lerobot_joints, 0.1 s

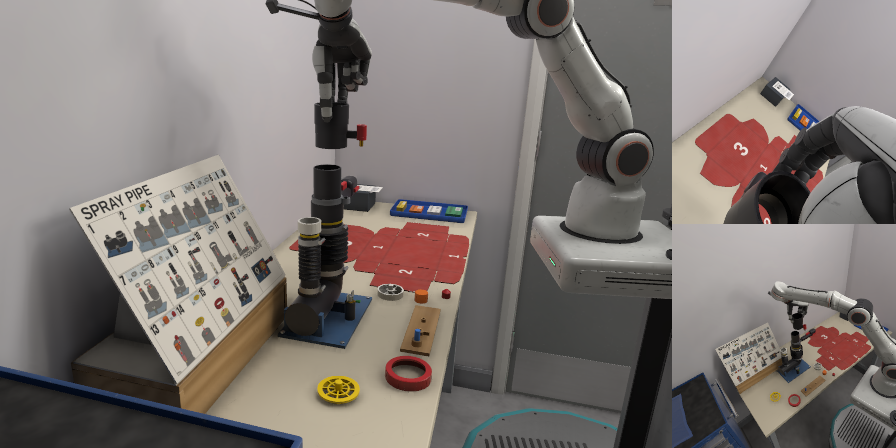R joints -16 31 57 -84 131 58, 675 39 458, 1 -2 -100, -7 -100 1, 67, tips 21 22 177, 34 110 178, 8 110 177, -14 61 79, -31 59 72. Torso joints 568. Base. Camera 526 1194 586, 11 -94 -32, -99 -12 1
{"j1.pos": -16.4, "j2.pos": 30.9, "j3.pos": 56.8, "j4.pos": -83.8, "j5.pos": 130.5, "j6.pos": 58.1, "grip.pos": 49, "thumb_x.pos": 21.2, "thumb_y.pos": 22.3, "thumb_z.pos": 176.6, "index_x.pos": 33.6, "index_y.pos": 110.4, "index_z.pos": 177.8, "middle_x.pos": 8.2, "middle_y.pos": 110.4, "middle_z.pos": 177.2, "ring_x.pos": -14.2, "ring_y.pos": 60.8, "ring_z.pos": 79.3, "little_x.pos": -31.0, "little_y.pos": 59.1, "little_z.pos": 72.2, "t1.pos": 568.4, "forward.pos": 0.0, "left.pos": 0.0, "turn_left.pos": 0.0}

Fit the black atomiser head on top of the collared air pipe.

{"j1.pos": -18.1, "j2.pos": 35.8, "j3.pos": 51.7, "j4.pos": -86.0, "j5.pos": 137.1, "j6.pos": 58.1, "grip.pos": 38, "thumb_x.pos": 25.4, "thumb_y.pos": 67.6, "thumb_z.pos": 165.3, "index_x.pos": 31.6, "index_y.pos": 87.2, "index_z.pos": 173.8, "middle_x.pos": 7.8, "middle_y.pos": 88.3, "middle_z.pos": 171.2, "ring_x.pos": -14.4, "ring_y.pos": 61.2, "ring_z.pos": 78.7, "little_x.pos": -30.2, "little_y.pos": 58.6, "little_z.pos": 72.8, "t1.pos": 568.4, "forward.pos": 0.0, "left.pos": -0.1, "turn_left.pos": 0.0}
